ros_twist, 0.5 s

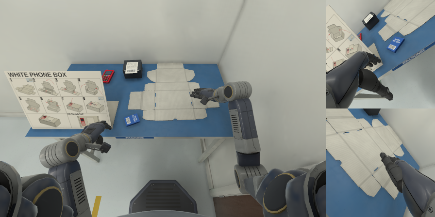R 503 -205 890, -6 -2 -100, 94 35 -7, 28, tips 56 104 75, 26 141 101, 4 153 102, -17 145 97, -40 123 85. L 336 259 876, 5 0 -100, -100 3 -5, 92, tips 15 6 125, 21 -100 126, 4 -103 126, -12 -102 122, -28 -101 104. Base. Head 0 55. Camera 105 -1 1444, 57 0 -82, 0 -100 0

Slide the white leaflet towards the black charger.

right_twist: {linear: {x: 0.172, y: -0.149, z: -0.041}, angular: {x: -0.17, y: 0.41, z: 0.10}}
right_gripper: {position: 0.028}
right_thumb: {thumb_x: -0.003, thumb_y: 0.000, thumb_z: 0.000}
right_index: {index_x: 0.000, index_y: 0.000, index_z: 0.000}
right_middle: {middle_x: 0.000, middle_y: 0.000, middle_z: 0.000}
right_ring: {ring_x: 0.000, ring_y: 0.000, ring_z: 0.000}
right_little: {little_x: 0.000, little_y: 0.000, little_z: 0.000}
left_twist: {linear: {x: 0.023, y: 0.047, z: -0.054}, angular: {x: -0.01, y: -0.01, z: 0.15}}
left_gripper: {position: 0.084}
left_thumb: {thumb_x: 0.000, thumb_y: 0.006, thumb_z: -0.002}
left_index: {index_x: 0.000, index_y: 0.010, index_z: -0.002}
left_middle: {middle_x: 0.000, middle_y: 0.014, middle_z: 0.000}
left_ring: {ring_x: 0.000, ring_y: 0.010, ring_z: 0.000}
left_little: {little_x: 0.000, little_y: 0.005, little_z: 0.002}
cmd_vel: {linear: {x: 0.000, y: 0.000}, angular: {z: 0.000}}
head: {pan: 0.00, tilt: 0.00}
